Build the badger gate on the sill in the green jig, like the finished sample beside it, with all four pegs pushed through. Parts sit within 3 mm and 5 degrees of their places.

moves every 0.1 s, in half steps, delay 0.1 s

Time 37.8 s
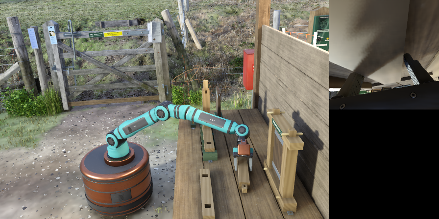C522 R592750594487574435598500480061

R498502500500500500460
R498498500500500500490
R498478500500500500490
R496454501500500500490
R489420515506506491500
R476392533514516477500
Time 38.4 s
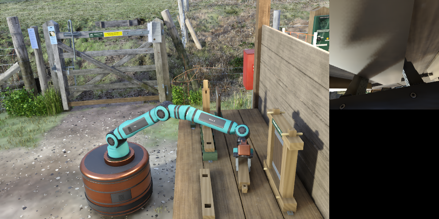C522 R592749594487575435598500480054

R463378559523526463500
R452378577530534452500
R446384590537538444500
R442388597539542441500
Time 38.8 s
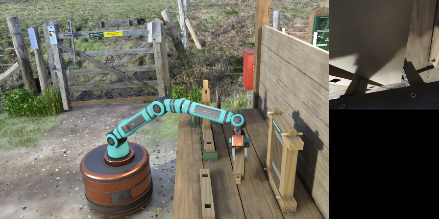C522 R587733600492582444594488469054

R439390600541542440500
R439392602542544441500
R438392602544544441500
R439394603546546440500
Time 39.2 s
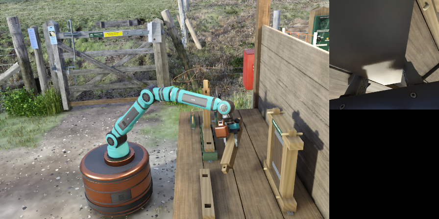C522 R579717615510592463577469444054

R438394605545546439500
R438394604546548439500
R435394604547548438500
R435396606549550439500
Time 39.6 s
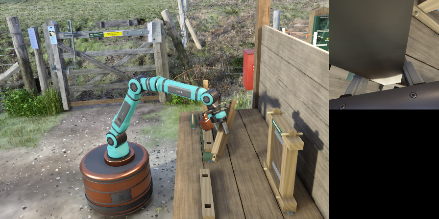C522 R569702631533592480549465420054

R434404606552552438500
R434414606554552439500
R441440596552548443500
R449468581546542452500
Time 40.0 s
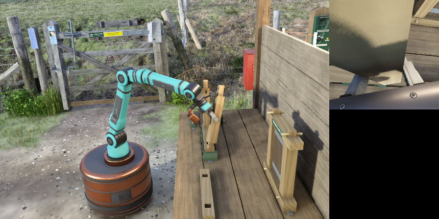C522 R560687647559580492515479403054

R464498556532530468500
R478518532520518482500
R489524514
R494520504
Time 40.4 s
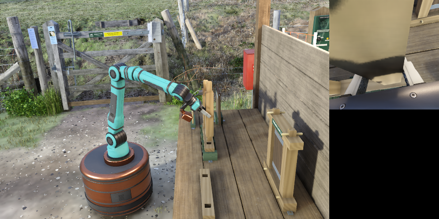C522 R554685657573568495494499400054

R498510502500500498500
R498502502
hold
hold
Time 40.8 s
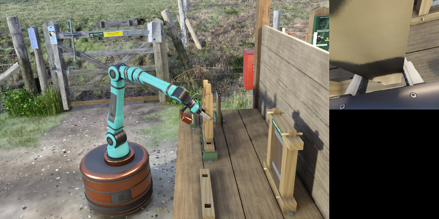C522 R553688657574567495493500400054

hold
R494504500
R492512501
R492516501
R496518500
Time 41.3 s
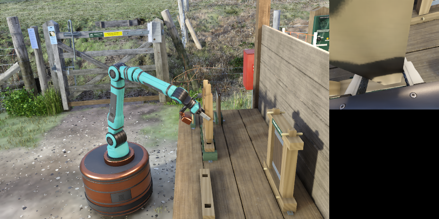C522 R553689657574567495493500400054

R498526502
R498536502
R498540504
R498538502
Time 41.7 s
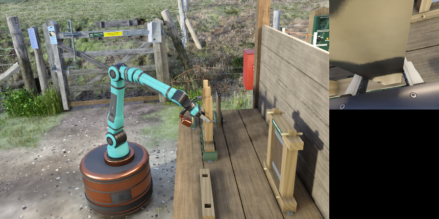C522 R553694657574567495493500400054

R498528502
R496520502
R496510502
hold
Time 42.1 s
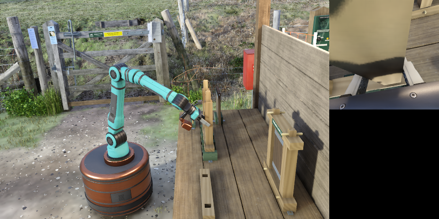C522 R553700657574567495493500400054

hold
hold
R500498502500500500514
hold
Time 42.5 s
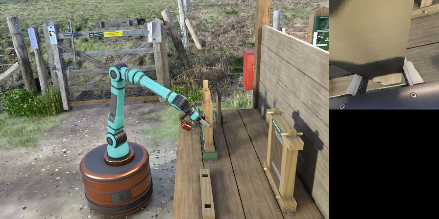C522 R552701657574567495493500400057

hold
hold
R496496502500500500509
R480482503
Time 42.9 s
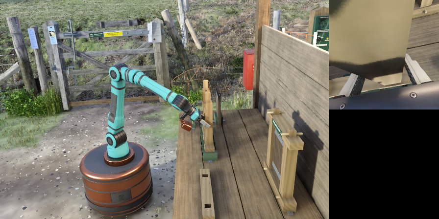C522 R553701657574567495493500400076

R462466503500500500510
R440444504
R426432509
R424426535500496506500
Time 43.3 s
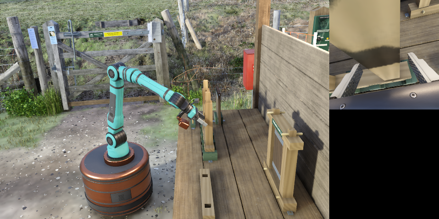C522 R547696658574567495493500400087

R433430569503492514500
R461440607506484524500
R491452629506480534495
R528462631503472540500
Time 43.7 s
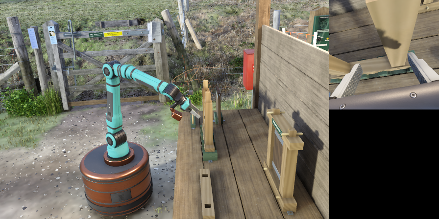C522 R538685668569572500498501400086

R563468622498468542493
R595472595495462540500
R620476567489458539493
R634476544488456535500
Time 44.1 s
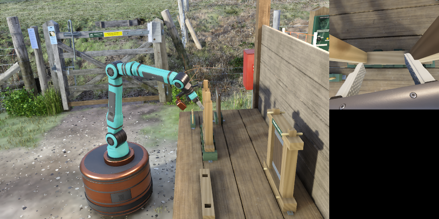C522 R547680686551585509514502401068

R640478535484454534493
R636478541482450531500
R631478556481448530494
R615480580481446527500
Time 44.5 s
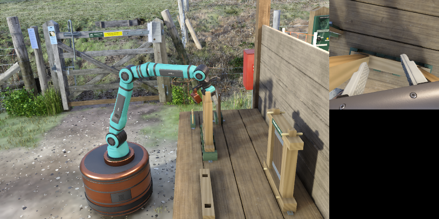C522 R568677692532594512539498408055

R598480603480444524497
R576480622480444523500
R560482635480444520500
R543484643480446520500
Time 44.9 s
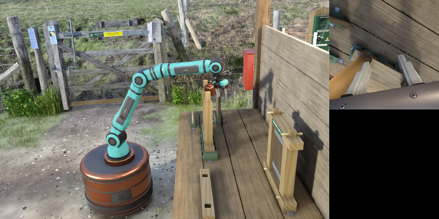C522 R584674707515599508564496423052

R531484647481446518500
R520484649481450515500
R513486649480452514500
R507486649482454513500
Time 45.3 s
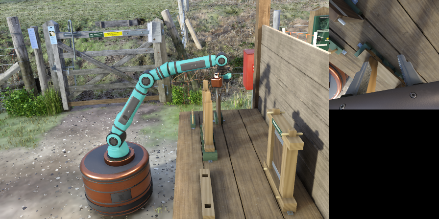C522 R589672730504600500584496445052

R500488650481456511500
R498490650481458510500
R493492650480460509500
R491498649480460510500
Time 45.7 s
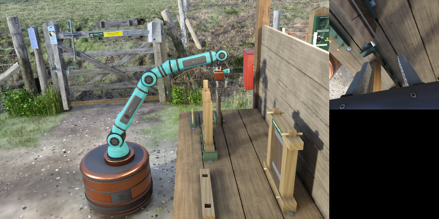C522 R590671753499599489594497467052

R490506646482462508500
R490520629483466506500
R491534606487470505500
R492542566490480504500
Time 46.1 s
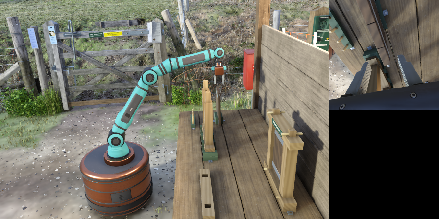C522 R589673775498598479599499486052

R494542533496490502500
R495530508
hold
hold
